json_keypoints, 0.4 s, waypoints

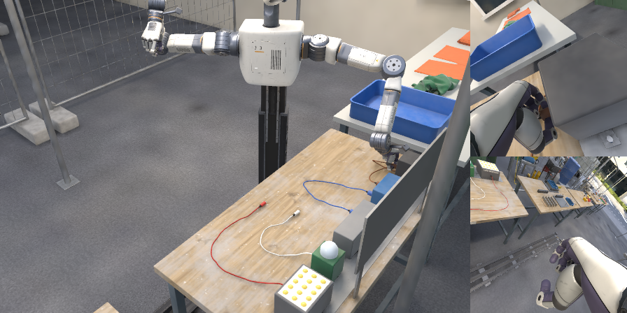R 317 -462 528, 0 0 -100, 100 0 0, 20, tips 17 22 106, 17 71 108, 6 44 75, -10 40 66, -22 39 59. L 315 605 35, 8 17 -98, 90 -43 0, 4, tips 17 -33 105, 18 -60 107, 6 -45 62, -10 -42 56, -22 -42 51. Base. Camera 1982 254 1221, -80 -19 -57, -20 98 -3
{"right": {"points": [316.8, -462.1, 648.0, 296.9, -461.9, 528.0, 337.0, -461.9, 528.0], "thumb": [16.7, 22.2, 106.1], "index": [17.1, 71.1, 107.6], "middle": [6.1, 43.7, 74.6], "ring": [-9.9, 40.5, 66.2], "little": [-21.7, 39.1, 59.1]}, "left": {"points": [304.5, 585.2, 153.1, 325.6, 600.2, 35.3, 303.5, 610.6, 35.2], "thumb": [16.7, -33.4, 105.4], "index": [18.1, -60.5, 107.4], "middle": [6.3, -45.3, 62.4], "ring": [-10.4, -42.3, 56.1], "little": [-22.0, -41.6, 51.1]}, "base": [0.0, 0.0, 0.000]}

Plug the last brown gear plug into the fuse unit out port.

{"right": {"points": [318.0, -460.6, 648.2, 297.9, -460.6, 528.2, 338.1, -460.6, 528.2], "thumb": [17.2, 22.3, 106.0], "index": [17.1, 71.2, 107.7], "middle": [6.1, 43.7, 74.7], "ring": [-9.9, 40.5, 66.4], "little": [-21.5, 39.1, 59.1]}, "left": {"points": [313.1, 592.6, 152.3, 331.9, 611.1, 34.8, 313.3, 618.5, 34.7], "thumb": [21.2, -57.9, 90.0], "index": [24.1, -34.6, 89.9], "middle": [6.4, -44.5, 62.9], "ring": [-10.6, -42.5, 56.0], "little": [-21.3, -40.8, 51.8]}, "base": [-0.1, 0.0, 0.000]}
